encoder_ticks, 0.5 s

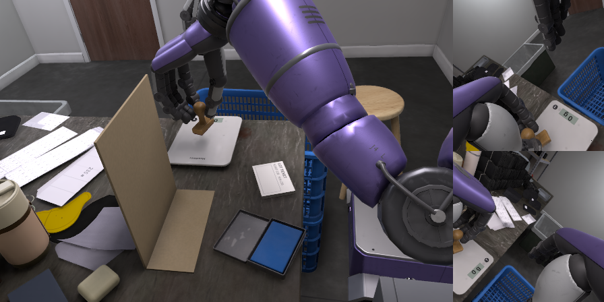R joints 103 15 -98 103 -121 76 -96, 755 51 208, 1 0 -100, 99 16 1, 168, tips 26 -19 216, 37 182 218, 7 183 219, -22 184 213, -49 181 180. L joints 42 34 -30 115 37 -91 26, 771 283 121, 0 -1 -100, -97 26 0, 15, tips 26 -58 217, 37 -98 219, 7 -101 219, -22 -95 213, -48 -98 191. Torso joints 412. Camera 481 980 546, 26 -76 -60, -96 -25 -10
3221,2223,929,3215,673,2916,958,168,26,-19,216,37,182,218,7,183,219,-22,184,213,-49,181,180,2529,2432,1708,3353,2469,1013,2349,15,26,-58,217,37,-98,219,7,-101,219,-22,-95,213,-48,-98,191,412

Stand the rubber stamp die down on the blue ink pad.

3215,2287,932,3243,688,2826,820,168,26,-18,216,37,182,218,7,183,219,-22,184,213,-49,181,180,2560,2478,1774,3466,2563,893,2385,0,27,-63,217,36,-95,219,7,-99,219,-22,-95,213,-49,-98,191,412
